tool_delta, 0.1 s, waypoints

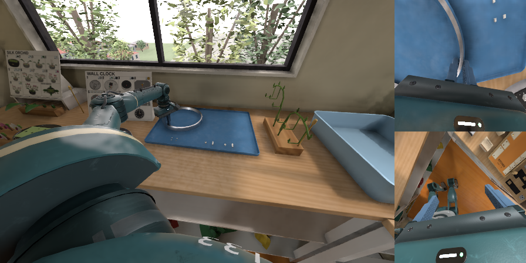R 447 84 -81, 0 100 0, 71 0 -71, 110. L -175 458 653, 0 100 0, -68 0 -74, 13. Base. Head 45 38. Camera 488, 0 62 79, 100 0 0

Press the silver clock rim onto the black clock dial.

R500500500 L502500469501499500487 B500500500
